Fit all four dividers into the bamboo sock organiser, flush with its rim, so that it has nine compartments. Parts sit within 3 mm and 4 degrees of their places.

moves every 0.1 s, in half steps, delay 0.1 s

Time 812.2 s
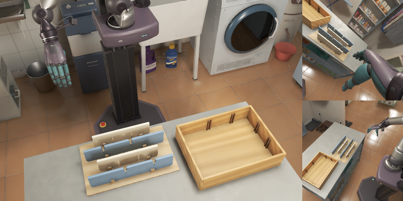C548 R409703470500600500534500406096t515488623i521606624m504606625r487607622l472604602e433595551

hold
B502502500
B506509500
R502500500 B513518500
B519527500
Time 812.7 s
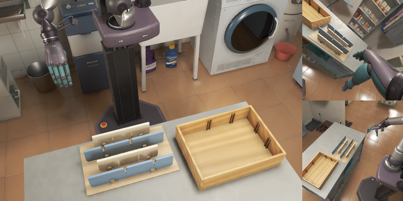C548 R412703470501600500534500406096t515488623i521606624m504606625r487607622l472604602e437595550

B525535500
B530542500
B534548500
B537552500
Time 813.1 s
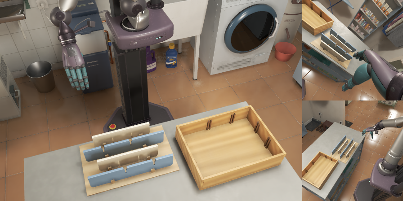C548 R433703464500600500534500406096t515488623i521606624m504606625r487607622l472604602e457595545

B539555500
B540556500
B540556500
B538554500
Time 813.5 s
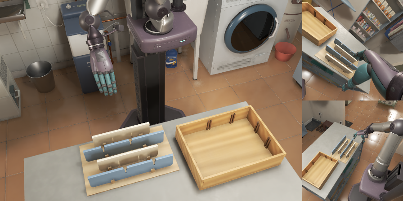C548 R461703456500600500534500406096t515488623i521606624m504606625r487607622l472604602e485595537

B536551500
B533546500
B529540500
B524533500
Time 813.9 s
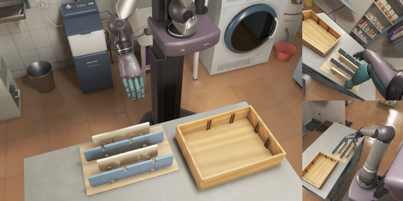C548 R483703450500600500534500406096t515488623i521606624m504606625r487607622l472604602e504595532

B518525500
B512517500
B505508500
hold
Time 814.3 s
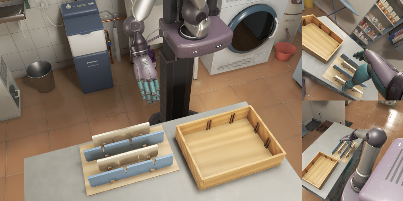C548 R494703447500600500534500406096t515488623i521606624m504606625r487607622l472604602e517595528

hold
hold
hold
hold
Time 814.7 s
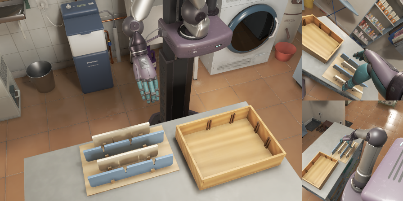C548 R493703447500600500534500406096t515488623i521606624m504606625r487607622l472604602e517595528

hold
hold
R495508489t500503501i500497501m500496500r500497500l500498501
R491518477t500512501i500488501m500488500r500488500l500491505
R480538451m500488500r500488500l500492504
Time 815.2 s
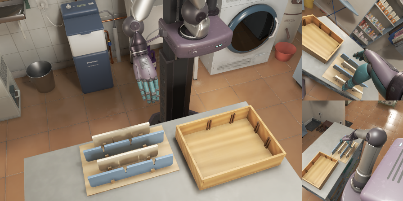C548 R493703447500600500534500406096t515489623i521605624m504605625r487606622l472604603e517595528

R470556430t500512500i500489500m500488500r500489500l501493503
R463568411t500511500i500489500m500488500r500488500l501489503
R460576402500502500500t500513500i500488500m500488500r500488500l500487502
R458578398t500513500i500489500m500488500r500488500l499490500
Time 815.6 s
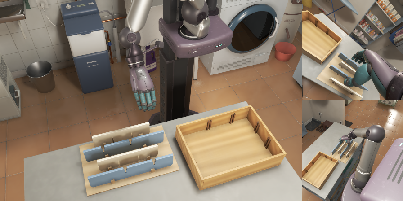C548 R490711437500600500534500406069t515504624i521588626m504589625r488590622l473589609e507600520

R458580398t500511500i500489500m500488500r500488500l499494499
R458580398498502502500t500510500i500488500m500488500r500488500l500492499
R458580398t500509500i500494500m500495500r500495500l500496500
R458580398t500503500i500495500m500495500r500495500l500496500
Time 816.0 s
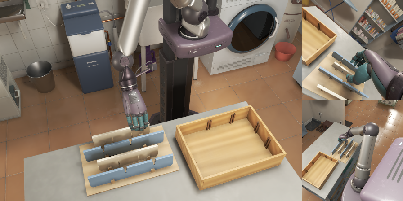C548 R483723421501600501533501406038t515519625i521573626m504573625r488573622l472577609e496612505

R458580398t500503500l500496500
R460578400t500504499i500496499
R463572407t501514497i500492498m500496499
R469558426498502502500t500501500i501500500m500499500
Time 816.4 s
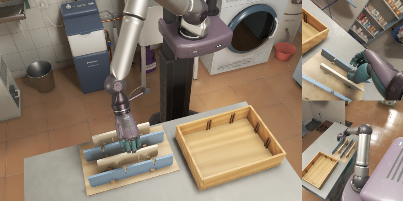C548 R476736404501600501533500406028t515525624i521568625m504568625r488569622l472571609e490627491

R478540447i500503501m500501500
R488522470i500504501
hold
hold
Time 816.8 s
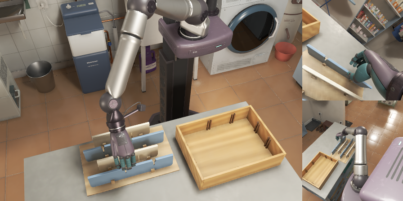C548 R472744394500600500532500405026t515527624i521568626m504568625r488568622l472570609e488638483

hold
R502498502500500500500
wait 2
R501510504
R501524506
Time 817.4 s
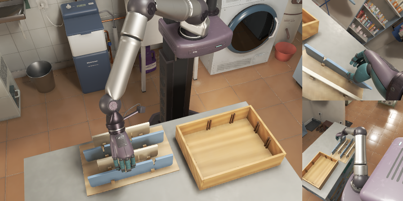C548 R472745393500600500532500405027t515526624i521568626m504568625r488568622l472570609e488639482

R503542506
R503556506
R503562506
R501562506t500505500i500494500m500495500r500495500l500495500
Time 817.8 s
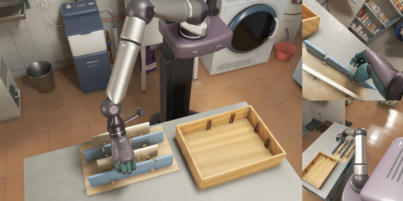C548 R472751394500600500532500405027t515526624i521568626m504568625r488568622l472570609e487642482

R501550504
R502538502t500505500i500494500m500495500r500494500l500495500
Rt500504500i500494500m500495500r500494500l500495500
Rt500504500i500494500m500495500r500494500l500495500
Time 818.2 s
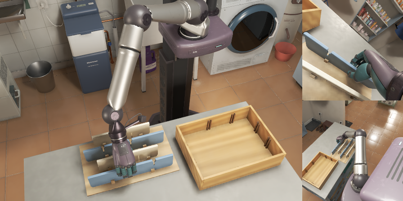C548 R472760394500600500532500405014t515532624i521560626m504562625r488561622l472564609e484649480

Rt500504500i500494500m500495500r500494500l500494500
Rt500504500i500494500m500495500r500494500l500494500
Rt500504500i500494500m500495500r500494500l500494500
Rt500504500m500495500l500495500
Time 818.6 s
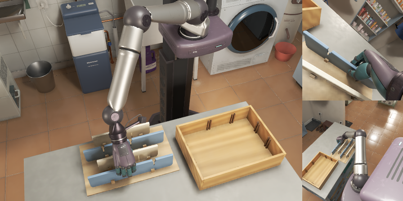C548 R472760394500600500532500405004t515536624i521554626m504556626r487554622l472557609e484650480

Rt500502500m500500499r500494500l500494500
Rt500507498i499495498m500500499
Rt501512496i499493497m500499499r500497499
Rt501515494i499493497m500498499r501497498l501498499
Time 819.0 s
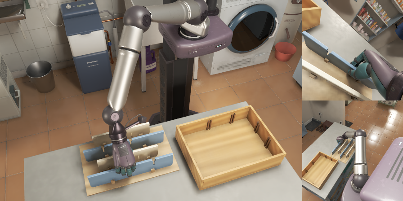C548 R472760394500600500532500405001t515536625i521552626m504554625r487550623l471551610e484649480

hold
Rt501513495
Rr500498499
Rl501499500
hold
R501496504
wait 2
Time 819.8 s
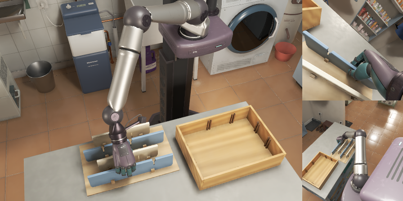C548 R472760394500600500532500405000t515537624i521552626m504552624r487550622l472551610e484649480

hold
R501480504
R501458504
R502422502
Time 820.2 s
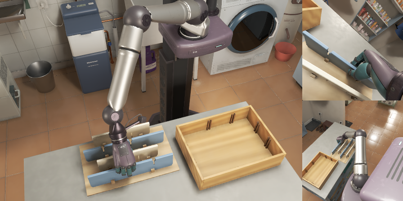C548 R472759394500600500532500405000t515537624i521552626m504552624r487550622l472551610e484648481

R504390502
R522370505
R547370510e556398523
R585394516500498500500
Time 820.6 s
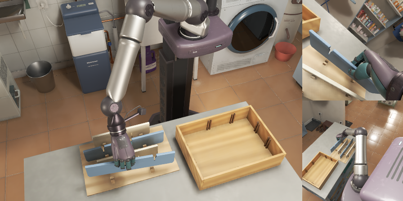C548 R473746394500600500532500405000t515538624i521553626m504552624r487549622l472551610e487639483

R616424522500496500500
R638456527500494500500
R648474528500494500500
R651486531500492500500
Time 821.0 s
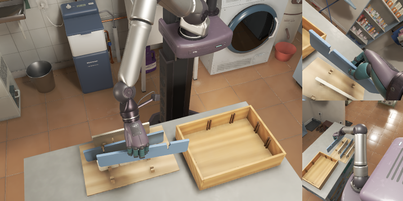C548 R488732397500600500533500406000t515538624i521553626m504552624r487549622l472550610e496624487

R653490531
R655492531498492500500
R655492531
R655492531498492500500
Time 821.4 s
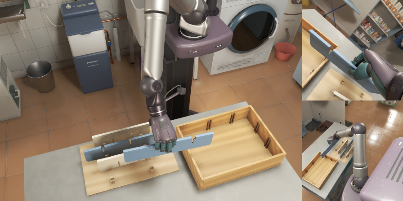C548 R511730401500600499537499407000t515538624i521553626m504552624r487549622l472550610e504617489

R655492531
R653492531500494500500
R655492531498494500500
R653494531498492500500
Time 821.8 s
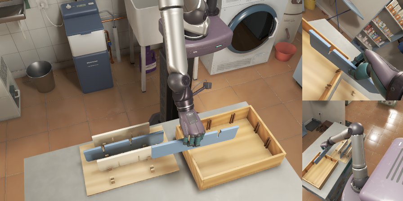C548 R536730406500600498540499408000t515538624i521553626m504552624r487549622l472550610e512613489

R653496531498492500500
R648504528
R638512527498494502500t500511496l500499499
R604524521
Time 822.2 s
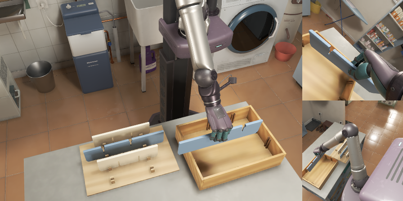C548 R562730411500600498544498410000t515538624i521553626m504552624r487549622l472550609e526610486

R567530514
R531524508
hold
hold
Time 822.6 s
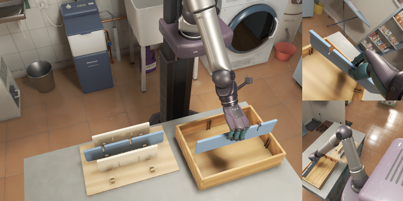C548 R573734413499600497545498411000t515538624i521553626m504552624r487549622l472550609e530612482

hold
hold
R500498502
hold
R498500502
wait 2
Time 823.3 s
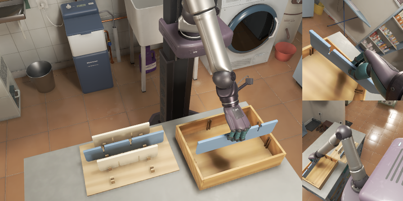C548 R574734413499600497545498411000t515538624i521553626m504552624r487549622l472550609e530612482

hold
R500502502
R500508500500502500500
R500514500502504502500e504512486
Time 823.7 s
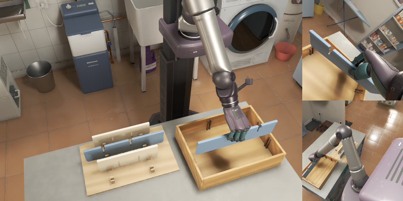C548 R574735413499600497545498411000t515538624i521553626m504552624r487549622l472550609e529613482

R502520500e504514482
R502528500e497522477
R502534500
R504536502
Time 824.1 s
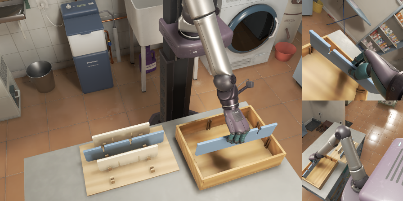C548 R574738413498600498543499410000t515538624i521553626m504552624r487549622l472550609e529615479

R504532502
R501530504t499511496i500491497l500501501
R500528502500500498500
R498530504501500494500l501499500
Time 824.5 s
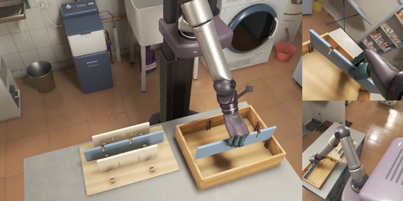C548 R574744412498600498543499410000t515538624i522553626m504552624r487549622l472551609e527619475

R498530502501500492500
R498522504
hold
hold
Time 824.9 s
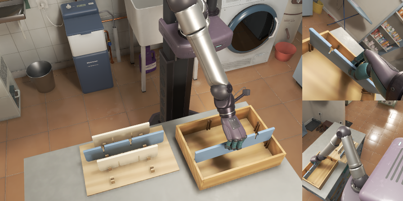C548 R574748412501600498543498410000t515537624i522553626m504552624r487549622l473550609e521625472

hold
hold
R502512502502500500500
R504524502501500504500
R504542502
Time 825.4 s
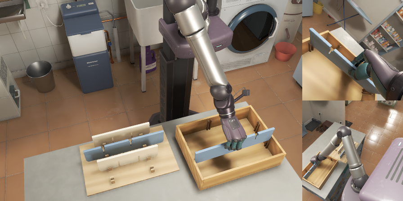C548 R574749412501600498543498410000t515537624i522553626m504552624r487549622l473550609e520626472

R506552503501500504500
R504556502
R502550502500500502500
R501538504t502512496
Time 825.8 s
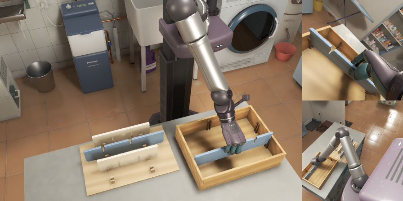C548 R574757412499600499543500410000t514537624i522553626m504552624r487549622l473550609e521633466

R501526504
hold
hold
hold
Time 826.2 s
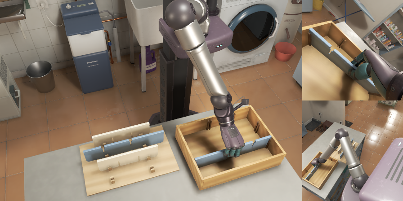C548 R574761412499600499543500410000t515537624i522552626m504552624r487549622l473550609e520636465

hold
Rt501506498i499496498
Rt500501500i500501500r500500501
R500502502t500498500i500502500m500502500r500502500l500503500
Rt500496500i500504500m500505500r500505500l500505500
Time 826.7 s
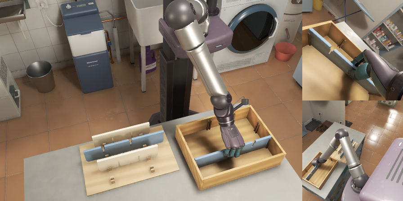C548 R574761412499600499543500410001t515537624i522553626m504552624r487549622l473550609e520636465

Rt500490500i500515501m500511501r500519501l500512500
Rt500488500i500515499m500512501r500515500l500515500
Rt500494500i499509499m500509501r501508499
Rm500505501r500504499l500509500
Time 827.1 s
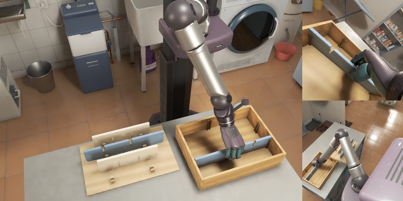C548 R574762412499600499543500410022t515527624i522566626m504563624r487564623l473562609e520637465

R500496502
R500484502
R500468502r500501500
R500440502e519444528
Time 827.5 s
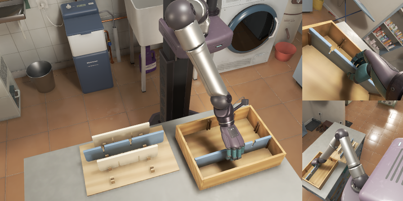C548 R574761412499600499543500410027t515526624i521568625m504567625r487568622l473570609e520635465

R494416503e527422546
R465408506e509416560
R430418510500502500500e484426567
R394444513e446450564
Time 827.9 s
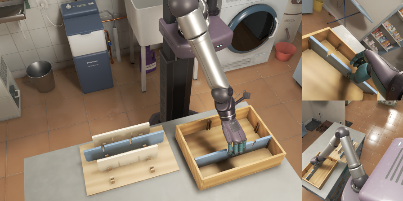C548 R573750412499600499543500410027t515526624i521568625m504567625r487568622l473570609e522626471

R369468516502504500500e418476560
R355486518502504500500e400494558
R348496520500506498500e396506560
R346500519500506498500e400510562
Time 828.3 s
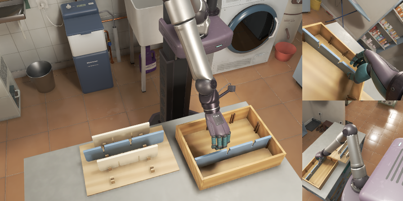C548 R555743414498600499541500409027t515526624i521568625m504567625r487568622l473570609e512620481

R345502519
R346502519500504500500
R346502521500504500500
R346502521500506500500
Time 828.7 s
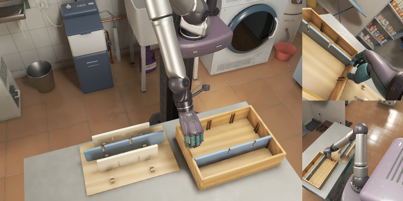C548 R531744417499600499539500408027t515526624i521568625m504567625r487568622l473570609e496622490

R346500519
R346502521500506500500
R346502521e452518548
R346502521502506500500e459520541
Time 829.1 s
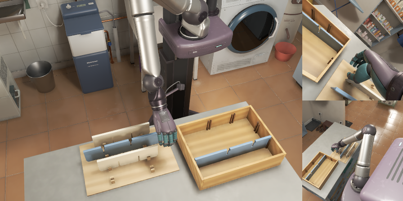C548 R507744419500600499536500407027t515526624i521568625m504567625r487568622l473570609e485625500

R346502519e461522536
R350502520500506500500e464526532
R361502519500504500500e467528526
R387500516500504500500e474526519
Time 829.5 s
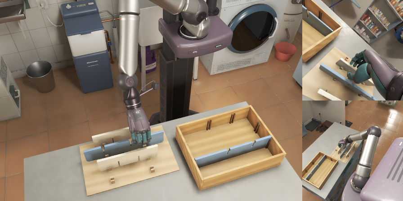C548 R483745422500600500534500406027t515526624i521568625m504567625r487568622l473570609e478628506

R418500512
R453498508
hold
hold
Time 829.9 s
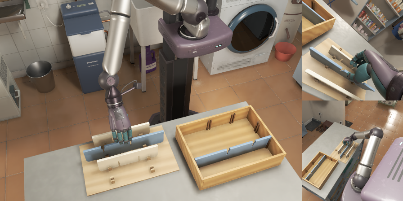C548 R467745424500600500532500405027t515526624i521568625m504567625r487568622l473570609e475632509

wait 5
R504498500
hold
hold
R504510500
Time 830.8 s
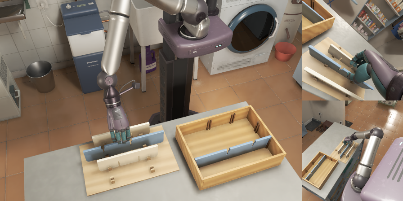C548 R466745424500600500532500405027t515526624i521568625m504567625r487568622l473570609e475632509

R502524500
R502542500
R502556500
R504562500
